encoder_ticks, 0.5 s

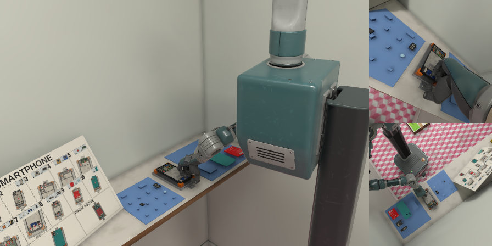R joints 32 54 -73 108 9 -61 83, 466 -196 869, 1 0 -100, 98 -18 1, 13, tips 17 26 106, 18 66 104, 6 43 74, -10 40 66, -21 39 59. Torso joints 860. Base. Camera -190 711 1630, 54 -74 -41, -82 -57 -5
2409,2661,1219,3275,2145,1355,2993,13,17,26,106,18,66,104,6,43,74,-10,40,66,-21,39,59,860,0,0,2048

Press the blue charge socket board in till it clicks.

2413,2652,1196,3255,2136,1365,3009,15,17,26,106,16,69,111,6,43,74,-10,40,66,-22,39,59,858,0,0,2048
